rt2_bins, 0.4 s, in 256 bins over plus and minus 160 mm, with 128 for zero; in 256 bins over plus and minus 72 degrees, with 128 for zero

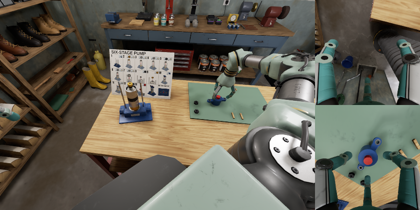R 351 -697 91, 0 0 -100, -89 46 0, 83, tips 0 -50 147, 43 25 146, -43 25 147. L 438 215 395, 0 0 -100, 0 -100 0, 142, tips 0 82 147, 71 -41 147, -71 -41 147. Base. Head -35 48. Camera 90 -47 641, 55 -38 -74, -57 -82 0

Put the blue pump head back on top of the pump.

0 127 127 105 128 128 128 126 128 134 128 124 125 128 133 125 128 128 128 128 128 128 128 0 128 128 128 128 128 128 128 128 128 128 128 128 128 128
